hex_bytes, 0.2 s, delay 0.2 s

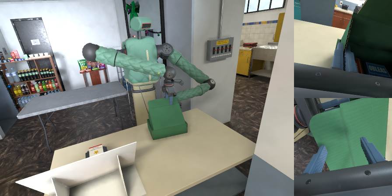R 108 460 1003, -4 98 17, 20 18 -96, 72. L 180 566 1012, 22 7 -97, -97 -2 -23, 2. Base. Camera 676, -4 39 92, 100 10 0

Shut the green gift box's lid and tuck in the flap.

7FC7F088F6907FF80F586800800800800800800FFF800800800
